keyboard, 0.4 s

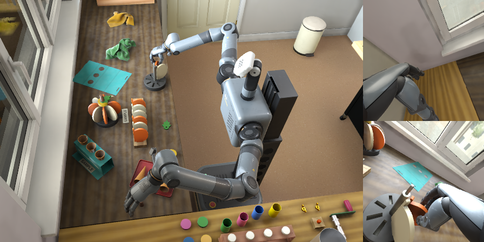R -125 1409 1609, -3 100 -1, -97 -3 22, 21, tips 16 28 124, 25 66 125, 6 65 125, -13 41 64. L -121 1116 504, 0 100 0, 83 0 56, 96, tips 17 13 122, 29 -106 123, 6 -107 125, -18 -107 121. Base. Camera 1541, 2 78 62, 100 -3 0

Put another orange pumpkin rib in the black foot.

R> d1 r69 s2 ring 0 -1 1
